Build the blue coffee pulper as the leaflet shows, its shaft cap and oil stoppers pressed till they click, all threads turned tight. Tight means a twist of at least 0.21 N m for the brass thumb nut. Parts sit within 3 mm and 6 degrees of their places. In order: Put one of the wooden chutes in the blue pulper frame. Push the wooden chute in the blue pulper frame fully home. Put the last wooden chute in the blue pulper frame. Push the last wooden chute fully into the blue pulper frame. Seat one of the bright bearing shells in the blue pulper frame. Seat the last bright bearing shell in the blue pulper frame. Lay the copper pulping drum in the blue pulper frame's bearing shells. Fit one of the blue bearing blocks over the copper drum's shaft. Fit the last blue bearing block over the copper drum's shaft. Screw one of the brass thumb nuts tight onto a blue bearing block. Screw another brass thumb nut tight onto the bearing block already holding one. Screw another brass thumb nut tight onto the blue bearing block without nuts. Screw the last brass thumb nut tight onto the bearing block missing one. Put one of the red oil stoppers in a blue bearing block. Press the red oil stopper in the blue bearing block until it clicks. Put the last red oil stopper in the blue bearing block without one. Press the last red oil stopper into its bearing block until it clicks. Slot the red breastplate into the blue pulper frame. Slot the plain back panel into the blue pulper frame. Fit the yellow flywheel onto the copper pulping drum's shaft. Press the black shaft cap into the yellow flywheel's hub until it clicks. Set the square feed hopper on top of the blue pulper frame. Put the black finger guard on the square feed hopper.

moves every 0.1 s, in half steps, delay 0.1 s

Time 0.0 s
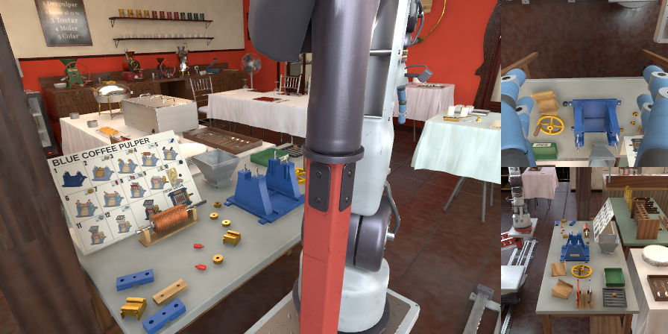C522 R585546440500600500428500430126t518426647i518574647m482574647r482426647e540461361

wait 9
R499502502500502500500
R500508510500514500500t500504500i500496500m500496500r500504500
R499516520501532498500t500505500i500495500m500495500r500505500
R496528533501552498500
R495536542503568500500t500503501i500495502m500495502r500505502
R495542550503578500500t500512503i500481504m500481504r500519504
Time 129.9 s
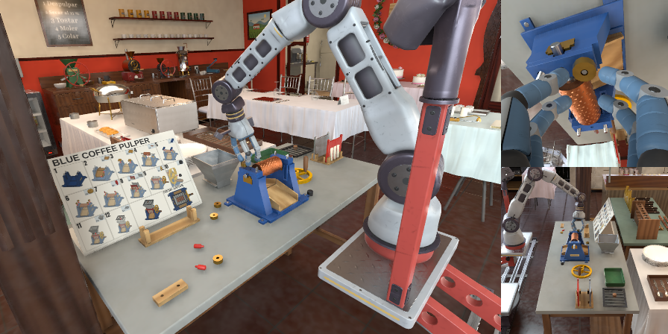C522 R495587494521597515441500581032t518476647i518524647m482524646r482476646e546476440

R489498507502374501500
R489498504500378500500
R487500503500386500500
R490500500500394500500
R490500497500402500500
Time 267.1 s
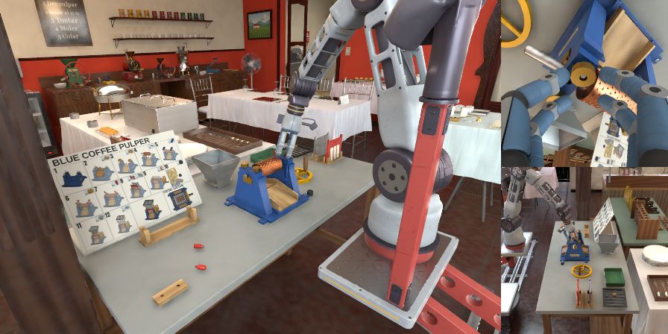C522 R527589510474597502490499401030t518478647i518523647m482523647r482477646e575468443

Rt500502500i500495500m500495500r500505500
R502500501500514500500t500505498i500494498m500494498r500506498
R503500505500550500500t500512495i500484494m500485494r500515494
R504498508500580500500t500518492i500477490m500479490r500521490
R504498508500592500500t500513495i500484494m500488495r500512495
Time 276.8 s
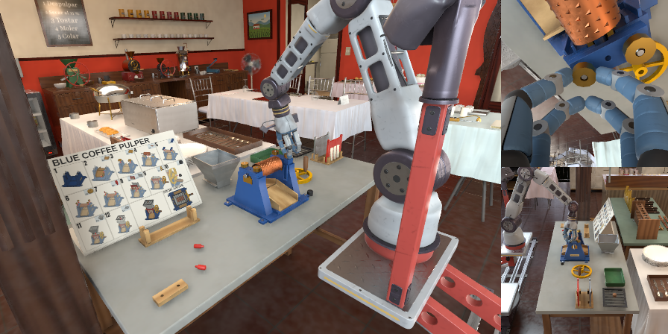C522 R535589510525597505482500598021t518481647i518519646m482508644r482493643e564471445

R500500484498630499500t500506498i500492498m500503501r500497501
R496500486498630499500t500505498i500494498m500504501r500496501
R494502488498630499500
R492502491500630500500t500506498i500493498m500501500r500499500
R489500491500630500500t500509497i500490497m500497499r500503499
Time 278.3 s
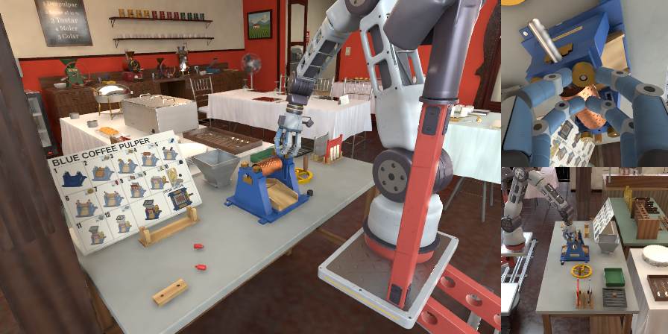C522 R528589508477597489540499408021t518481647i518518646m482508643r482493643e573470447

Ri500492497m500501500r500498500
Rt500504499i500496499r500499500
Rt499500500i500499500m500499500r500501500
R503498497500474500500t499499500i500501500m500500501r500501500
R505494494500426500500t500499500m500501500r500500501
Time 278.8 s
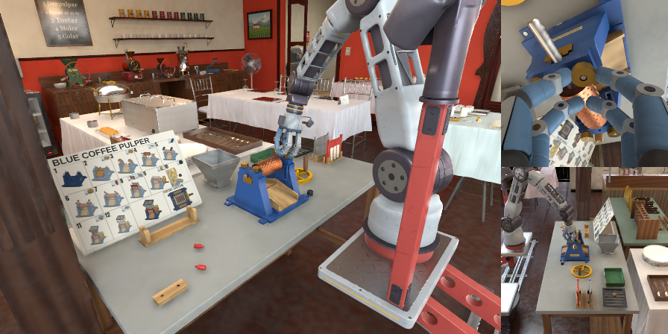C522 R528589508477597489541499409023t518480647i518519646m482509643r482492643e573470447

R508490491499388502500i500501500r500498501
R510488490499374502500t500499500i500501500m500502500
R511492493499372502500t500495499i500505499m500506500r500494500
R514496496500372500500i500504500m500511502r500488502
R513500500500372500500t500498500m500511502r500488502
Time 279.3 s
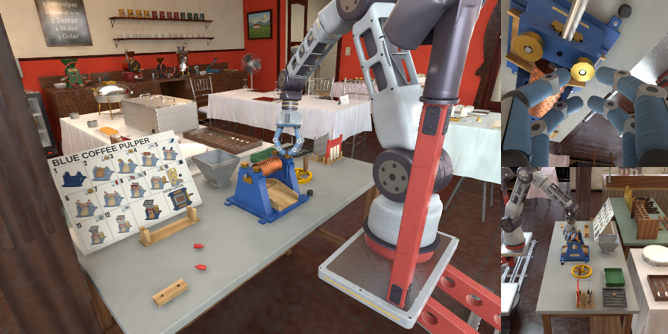C522 R531587505495596474598500482030t518476647i518522646m482512644r482489644e570472452

R513498503500372500500m500509502r500490502
R511502506499372502500t501502500m500506501r500494501
R511500509499372502500m500503501
R510500510500372500500m500502501
R507500511500372500500
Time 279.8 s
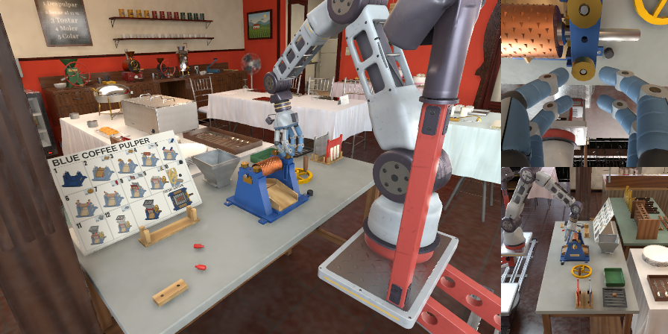C522 R534587507518597482568501573032t519476646i518524646m482523646r482477646e564474451

R503500513500372500500
R500500513500372500500
R497498513502372501500
R496500512499372502500
R492500509499376502500
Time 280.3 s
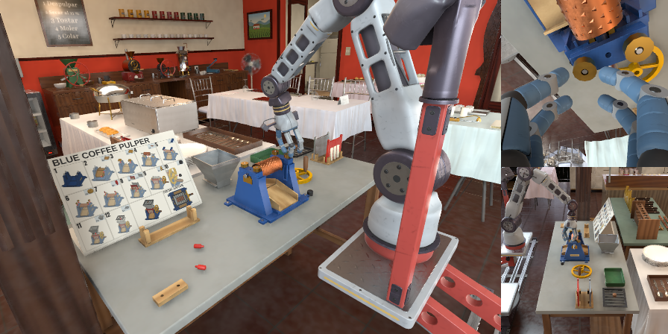C522 R535587511523597512455500589032t519476646i518524646m482524647r482477646e565470444

R491500508500380500500
R489498507502386501500
R489500504500394500500
R490500502499400502500
R490500500499406502500
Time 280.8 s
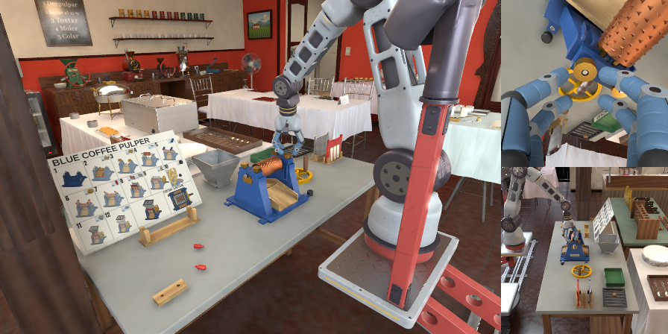C522 R532587513503597525401501511032t519476646i518524646m482524647r482477646e571467437

R493500499502412501500
R491500498502416501500
R493500497500418500500
R492504494500418500500
R492506494500416500500
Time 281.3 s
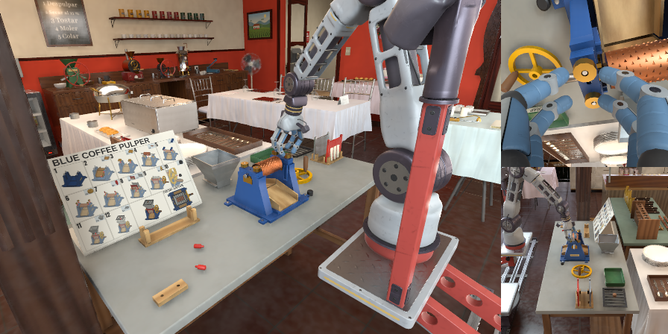C522 R529587512485597520419500441032t519476646i518524646m482524647r482477646e575466436

R495508493500414500500
R496508492500410500500
R498508490499408502500
R498506493499430502500
hold
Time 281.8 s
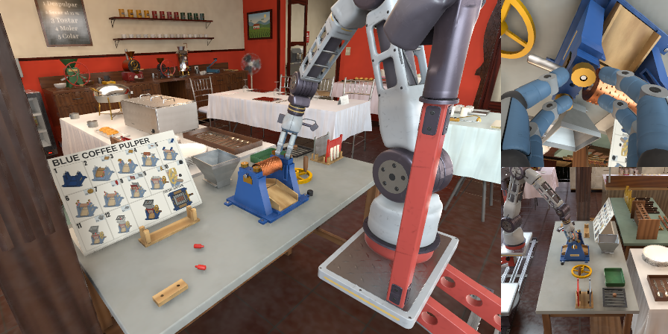C522 R528589510474597504482499402032t519476646i518524646m482524647r482477646e575467441

hold
R500502500500500500500
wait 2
Rt500502500i500498500m500497500r500501500
Rt500504500i500495500m500495500r500504500
Rt500504500m500495500
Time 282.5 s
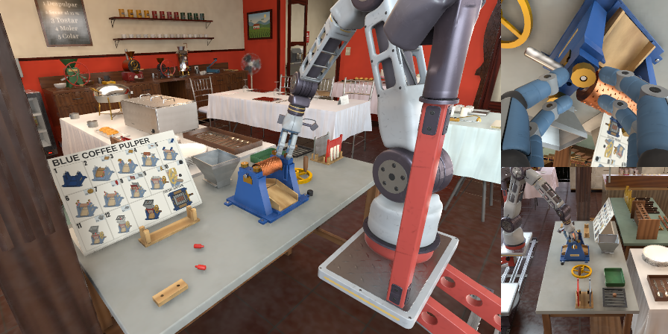C522 R528589510474597502489499401031t519476646i518524646m482524647r482477646e575468443

R500500500500506500500t500504500i500495500m500495500
R502500504500538500500t500502500i500499500m500499500
R502500507501572498500t500510496i500484494m500484494r500514495
R502500510501590498500t500520491i500470485m500471485r500528487
R504500508500590500500t500525487i500464480m500466480r500533482
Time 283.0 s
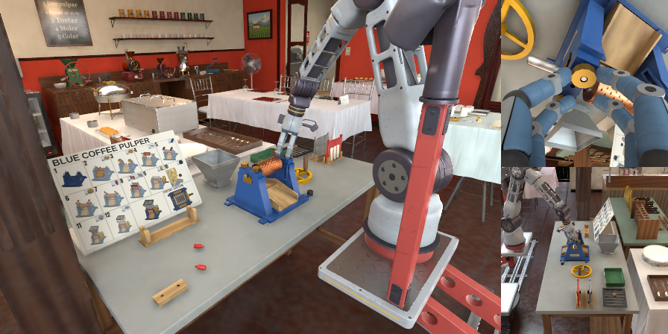C522 R528589511476597508466499406022t519480646i518519646m482516646r482482645e575467441

R507498508500586500500t500522490i500468484m500480489r500520490
R505498507500584500500t500520492i500470486m500485493r500515493
R506498505500582500500t500519493i500472487m500487494r500514494
R507498503500582500500t500518493i500473488m500488494r500513494
R509498505501584498500t499515494i500476490m500490495r500510495
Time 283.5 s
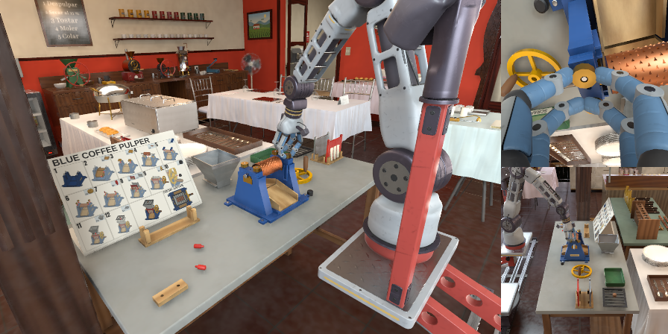C522 R530589513488597522411499454020t519482646i518518646m482504641r482494642e574466437

R509498502500588497500t499513495i500479492m500493497r500507497
R510498500500592500500t500511496i500482493m500496498r500504498
R510500500500598500500t500510496i500484494m500497499r500503499
R511500499500606500500t500509497i500485495m500499500r500502500
R511500496498614499500t500508497i500486495m500499500r500501500
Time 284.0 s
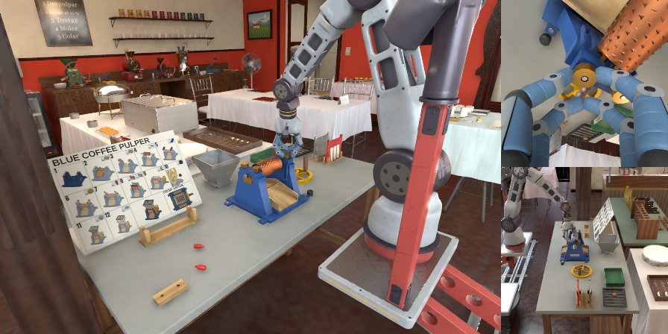C522 R532589513507597525404500528020t519482646i518519646m482505642r482493642e570468439

R512500492498622499500i500487496m500499500r500501500
R510500490500628497500t500507498i500488496m500501500r500499500
R509500489500630497500
R506500487498630499500t500506498i500489497
R504500485500630500500i500490497m500501501r500499501
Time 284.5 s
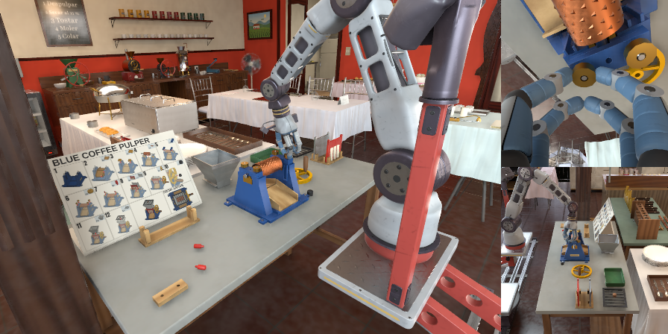C522 R535589510525597506476500597021t519481647i518518646m482507643r482491643e564471446

R500500484500630500500
R497500485498630499500i500491497m500501501
R494502488497630500500m500501500r500499500
R492500491497630500500i500492498m500501500
R489500491500630500500t499507498r500499500
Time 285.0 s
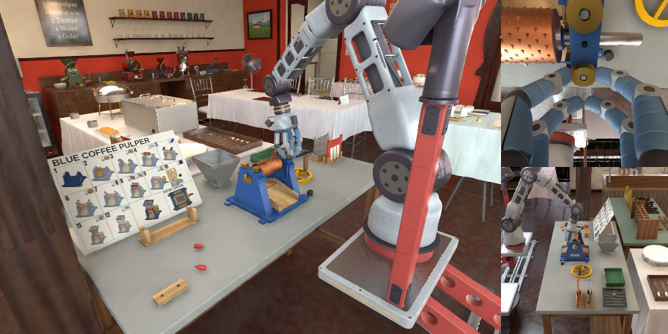C522 R534589507517597481576500565021t519480647i518518646m482508644r482490644e564474453

R488500496498630499500i500492498r500500499
R487500497500630500500t499509497i500490497m500498499r500502499
R487502500499630502500t500509497
R487500503499630502500i500491497r500501500
R489500507499630502500
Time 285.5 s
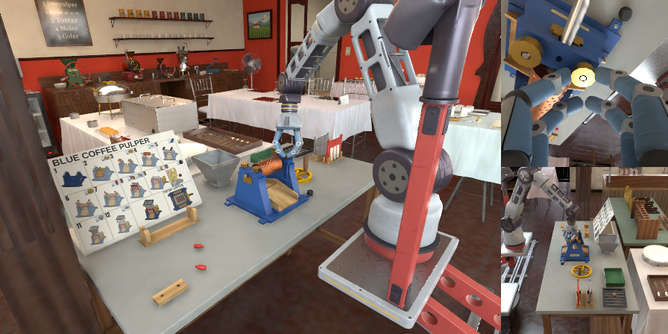C522 R530589506490597477592500461021t518480647i518517646m482507643r482491643e569473452

R492500507500616500500
R496500505500572500500t500508497m500501500r500499500
hold
hold
R498500499i500492497
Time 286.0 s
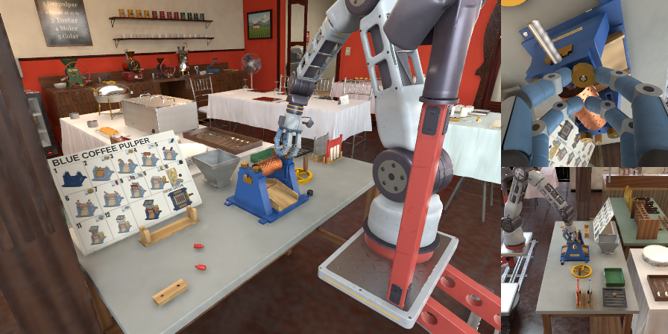C522 R528589508477597489540499408021t518480647i518518646m482507643r482491643e573470447

R500500497500492500500t500503499i500496499
R502496494500452500500t500499500i500501500
R506492492499406502500
R509488492499378502500i500501500m500501500r500499500
R511488493499372502500t500499500i500501500m500502500r500498500
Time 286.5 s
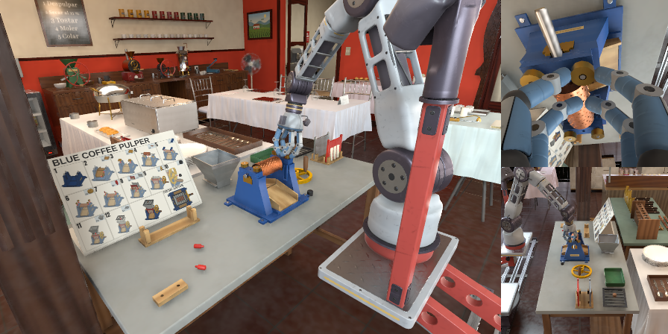C522 R529588507481597483566500425024t519478647i518519647m482508643r482490643e572471449

R512492494500372500500t500499500i500502500m500503500r500497500
R514500498500372500500t500496500i500504500m500507501r500493501
R513500500500372500500t500498500i500504500m500511502r500491502
R512500504499372502500m500511503r500491503
R512500507500372500500m500509503r500493503
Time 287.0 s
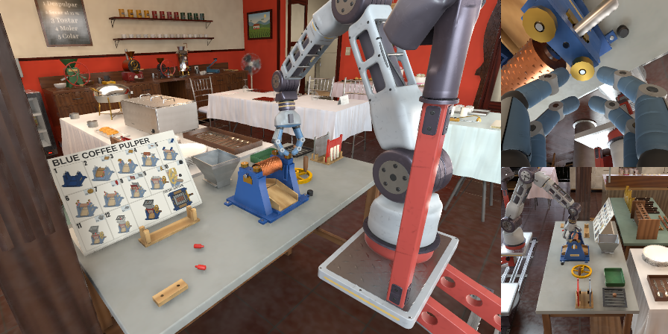C522 R533587505507597475597500526031t518475647i518522647m482514644r482484644e566474453

R510500510500372500500m500506502r500495502
R507500511500372500500
R504500514500372500500
R503500513500372500500
R500498513500372500500
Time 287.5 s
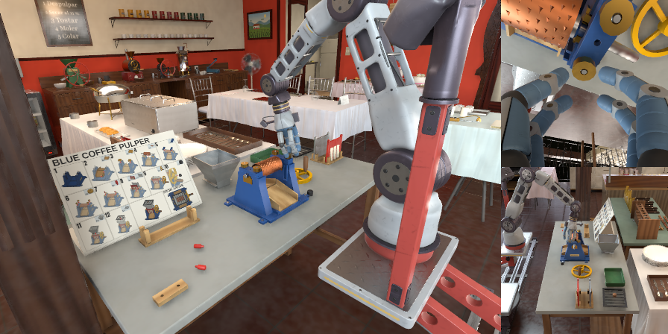C522 R535587509525597495520500598032t518476647i518524647m482523647r482477647e563473448

R496500512499372502500
R493500512499372502500
R490500510500376500500
R489500507502382501500
R491500505502390501500
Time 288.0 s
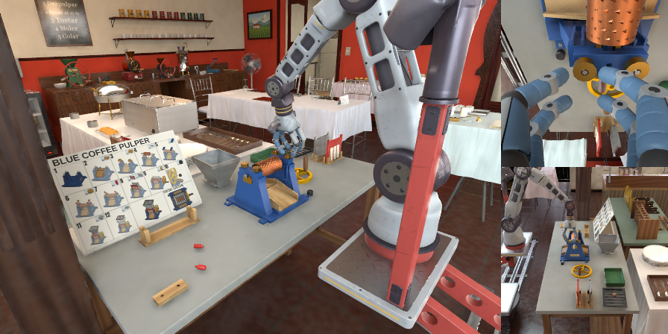C522 R534587512516597520421501562032t518476647i518524647m482523647r482477647e568468440

R490500502500398500500
R490498500500404500500
R490500500499410502500
R494500498499416502500
R491500498500418500500
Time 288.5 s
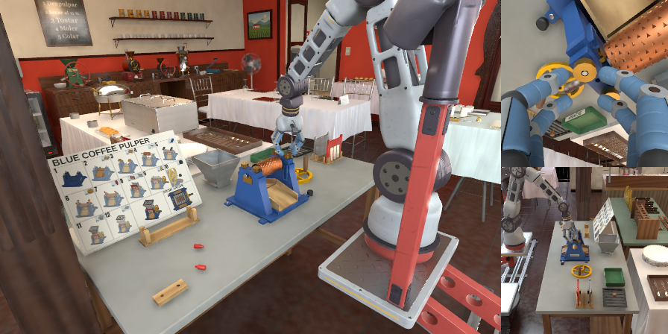C522 R531587513495597525402500479032t518476647i518524647m482523647r482477647e573466436

R494502495500416500500
R492506494500416500500
R495508493500416500500
R495506493500412500500
R496508492499408502500
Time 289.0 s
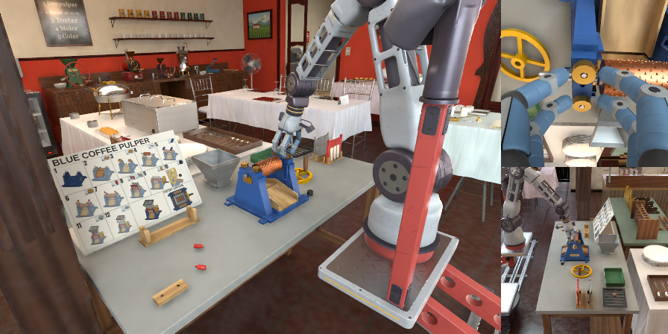C522 R528588511480597515440500420032t518476647i518524647m482523647r482477647e575466438

R496508492499416502500
R497506495500448500500
hold
hold
hold
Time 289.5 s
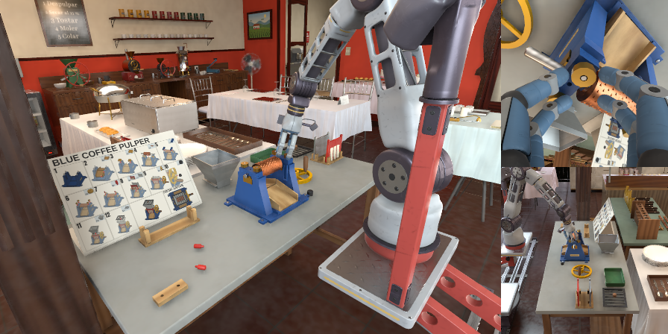C522 R527589510475597502490500401032t518476647i518524647m482523647r482477647e574468443

Rt500503500i500497500m500498500r500503500
Rt500506500i500495500m500495500r500506500
Ri500495500
R500500500500506500500t500505500i500495500m500495500
R503500503500538500500t500507498i500491497m500492498r500509497
R505498507500574500500t500514494i500480492m500483493r500518492
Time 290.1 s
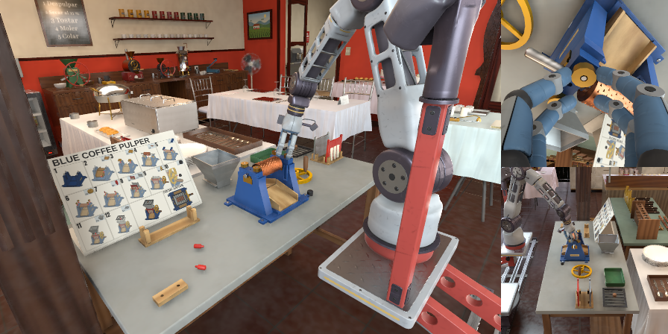C522 R528589510475597503486500401023t518480647i518520647m482518647r482482647e575468443

R504498508500592500500t500516492i500477489m500480490r500521490
R504498508500590500500t500512495i500482493m500489495r500511495
R505498507500584500500t500511496i500484495m500497500r500503500
R508496506501582498500i500485495m500498500r500502500
R508498506501584498500t500511497m500498500r500502500
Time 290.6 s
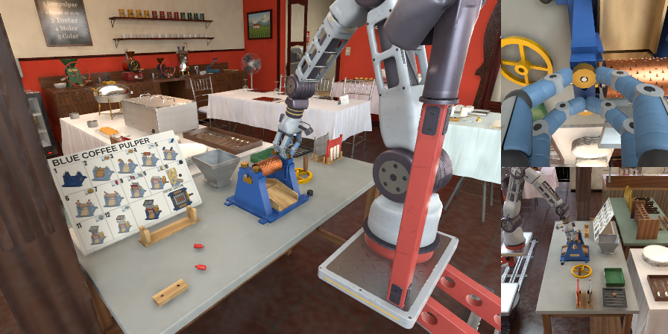C522 R529589512483597519423499436021t518482646i518518646m482507643r482494642e574467438

R507498503500584500500t500508497i500487495m500499500r500500501
R509498502500586500500t500506498i500490497m500502501r500497501
R509498502500588500500t500505499i500492498m500504502r500496502
R512498502501592498500t500504499i500493498m500506502r500495502
R511498499501598498500t500503499i500494498m500506502r500495502
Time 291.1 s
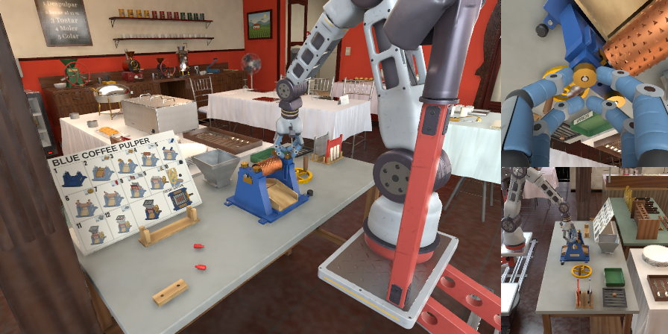C522 R532589513501597525400500504022t518482647i518520647m482510644r482491644e572467438

R513498497498606499500t500502499i500495498m500505501r500495501
R512500494498614499500i500495499r500496501
R511500493498620499500m500503501
R509500489501622498500t500503499i500493498m500499500r500501500
R507500488501622498500t500505498i500490497m500497499r500503499
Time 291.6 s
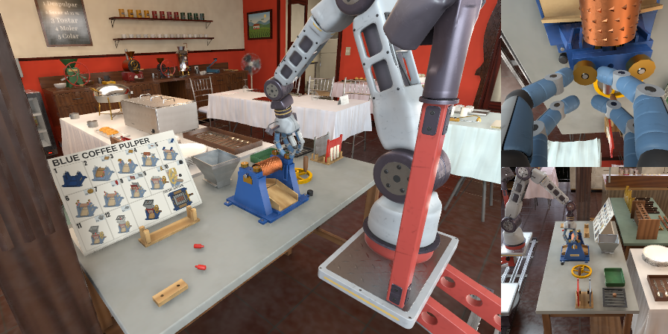C522 R535589512520597516437500578023t518482647i518521647m482515646r482486646e566470442

R503500487500620500500i500490497m500496499r500504499
R500500487498620499500
R498500486498622499500i500491497
R496500486500622500500i500492498r500500499
R493500489500622500500i500493498m500501500r500499500
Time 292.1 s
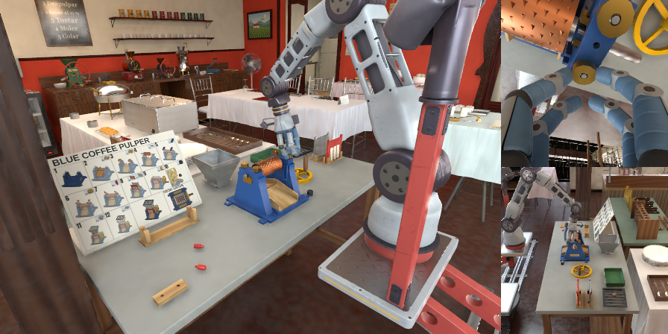C522 R535589507524596488545500589022t518481647i518519647m482512645r482489645e563473450

R492500491500620500500
R489500494500622500500
R488500496500622500500t500507498i500492497m500499499r500501500
R488500498500622500500t500508498i500491497m500497499r500503499
R489498501500616500500t500509498i499490497m500496499
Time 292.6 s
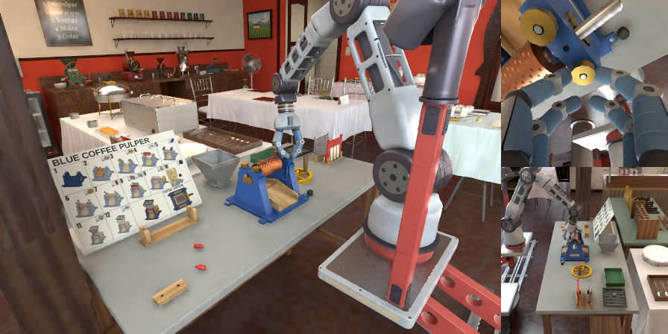C522 R532589505502596474600499507022t518480647i518518647m482512645r482489645e566474454

R492498501500580500500r500503499
R497500500499536502500t501509497i499492497m500499500r500501500
Rt501508497i499494498m500503501r500498501
R502500501502502501500t501507497i499495498m500504501r500496501
Rt501506498i499496499m500505501r500495501
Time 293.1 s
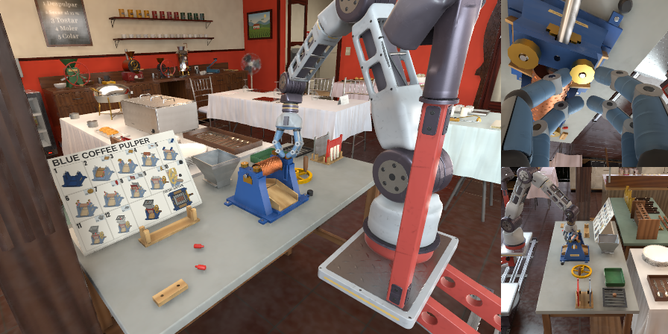C522 R530589505490596475592499462023t517479648i518518647m482510644r482491644e569473452

Ri499497499m500504501r500496501
R500500500500500500500i499496499m500502501r500498501
Ri498496499
Ri498496499
Ri498496499
Rt501504499i499498500
R502500504t500501500i500499500
R505498504500488500500t500499500i500501500m500501500
R507496503502450501500r500499500
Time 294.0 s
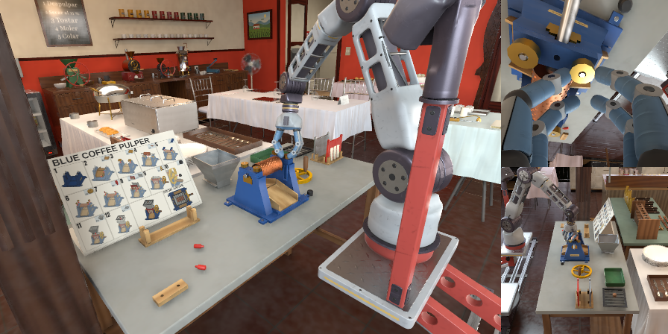C522 R530589505490596475592499461024t518479648i518519647m482515646r482486646e570473452

R510492500502414501500t500500499i500501500m500502500r500498500
R511490499500396500500t500500499i500502500m500502500r500497500
R512490502500392500500t500496500i500504500m500504500r500495500
R510494503499392502500t500496500i500504500m500506501r500492501
R509498505499392502500t501499500m500506501
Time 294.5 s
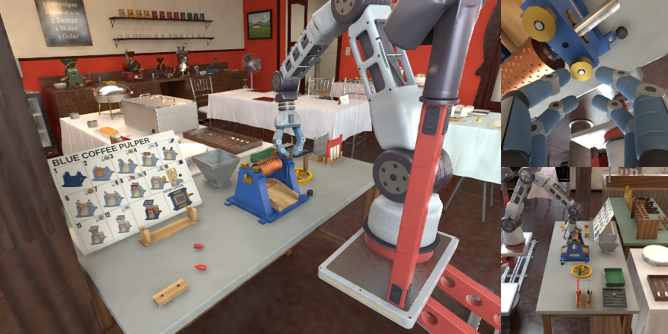C522 R533587506507597475596500528028t518476647i518521647m482517646r482484646e566474453

R508506506500392500500m500505501r500495501
R508510509500392500500r500497500
R505510509500394500500t500501499
R504510511500406500500
R501506506500442500500
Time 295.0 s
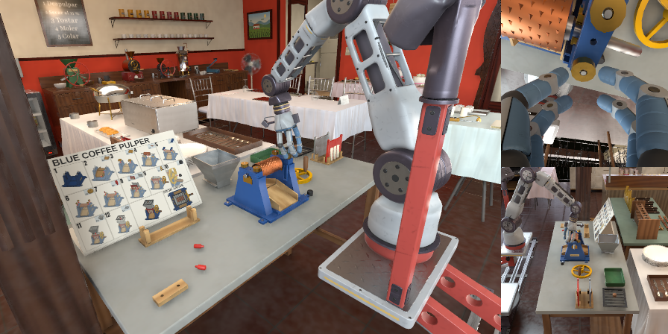C522 R536588508524597490535501594032t519475647i518523647m482523647r482477646e563473450

R500502503500478500500
hold
hold
R499502502i500499500m500499500
R497504503t500504500i500495500m500495500r500504500
